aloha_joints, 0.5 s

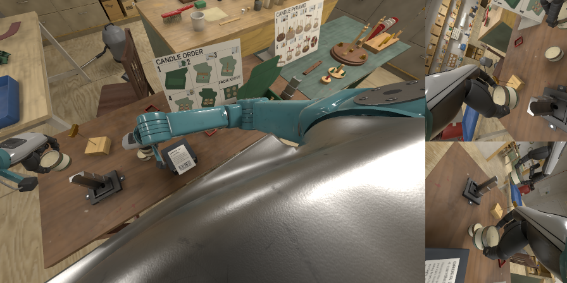R joints 45 15 -71 110 18 -78 16, 405 35 173, 27 -18 -95, 55 84 0, 32, tips 15 15 124, 15 78 125, 7 45 63. L joints 39 54 -40 122 38 -77 14, 470 271 252, 17 29 -94, -87 50 0, 32, tips 15 -14 125, 16 -76 125, 6 -45 63. Torso joints 462. Base. Camera 79 -36 649, 38 -26 -89, -56 -83 0
[0.679, 0.943, -0.699, 2.130, 0.665, -1.341, 0.249, 0.34, 0.015, -0.014, 0.125, 0.016, -0.076, 0.125, 0.006, -0.045, 0.063, 0.778, 0.257, -1.232, 1.927, 0.307, -1.363, 0.280, 0.33, 0.015, 0.015, 0.124, 0.015, 0.078, 0.125, 0.007, 0.045, 0.063, 0.462, 0.000, 0.000, 0.000]

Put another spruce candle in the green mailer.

[0.680, 0.915, -0.716, 2.186, 0.636, -1.401, 0.296, 0.18, 0.016, -0.028, 0.123, 0.017, -0.063, 0.123, 0.006, -0.045, 0.063, 0.777, 0.258, -1.232, 1.928, 0.305, -1.363, 0.281, 0.17, 0.015, 0.029, 0.122, 0.016, 0.064, 0.123, 0.007, 0.045, 0.062, 0.462, 0.000, 0.000, 0.000]
